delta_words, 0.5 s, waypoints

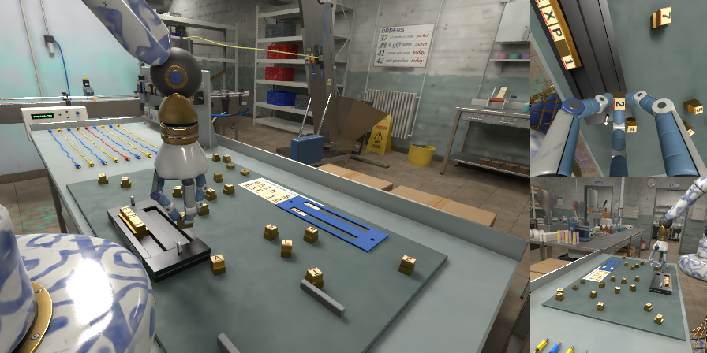R -141 263 475, -3 100 9, 100 4 -3, 15, tips 0 -16 146, 15 9 146, -11 7 145. Base. Camera 346, 2 35 94, 100 -4 0

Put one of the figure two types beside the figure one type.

R left 78 up 1 near 5 ccw 13 tipleft 1 close 15t500507497i490491495m506498498 B500500500
